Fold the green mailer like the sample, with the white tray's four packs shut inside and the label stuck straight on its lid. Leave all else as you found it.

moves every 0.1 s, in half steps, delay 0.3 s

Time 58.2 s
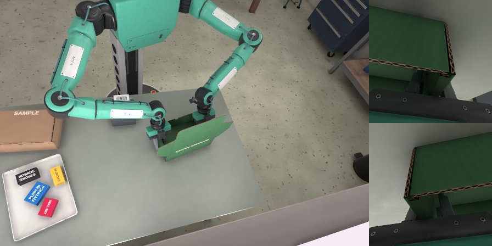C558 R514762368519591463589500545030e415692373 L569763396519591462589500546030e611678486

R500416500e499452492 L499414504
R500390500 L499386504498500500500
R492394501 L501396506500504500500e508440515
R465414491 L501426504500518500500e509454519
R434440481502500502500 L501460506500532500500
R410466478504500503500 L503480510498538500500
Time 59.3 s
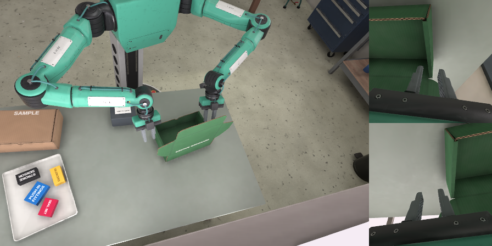C558 R494733363518592466589500546030e389675377 L570737399507590457598500518030e618662498

R398486478511500506500 L511492520500540502500
R396486480513500508500 L511492522498538502500
R396484480513500508500 L511492522498538500500
R398484478511500508500 L511494522500540500500
R396486476511502508500 L511494520500540500500
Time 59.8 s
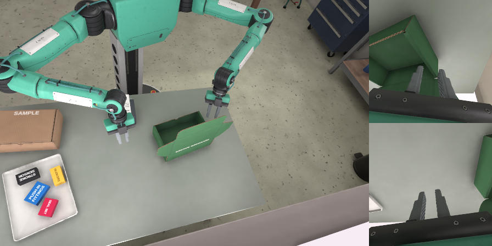C558 R466730357512596476589500546000e367673389 L573736403491590457598501482030e622663508

R396486478513502506500 L511494522498538500500
R396484478513500506500 L511492522498538500500
R398484480511500508500 L511492524500540500500
R398484480511500508500 L511492524500540500500
R404486481511500508500 L511494522498536500500
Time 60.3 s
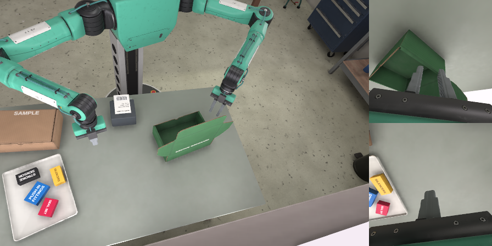C558 R439727350507599487589500545000e352671401 L576734408476589461586500449030e624666515

R439490488 L506496513498524500500
hold
R500498502
L502498502
hold
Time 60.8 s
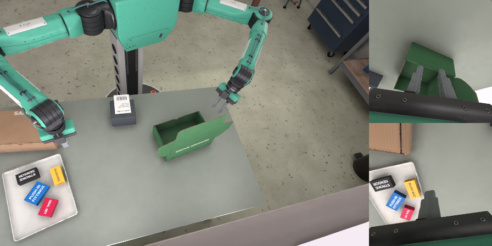C558 R417724345502600495589500545000e346670408 L578733412466589468568500427030e625669518

hold
L499498506
R501496504 L499496506
R503496505 L501496506
hold
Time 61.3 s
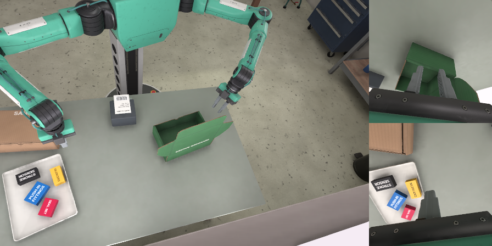C558 R417724345502600495589501545000e346670408 L578733412466589468568500427030e625668518

hold
hold
R481514475499486496540e500516500 L505496511500516502500e500516502
R463528448495472493540 L509492519500532502500
R452534435495466493540 L513492524500538500500
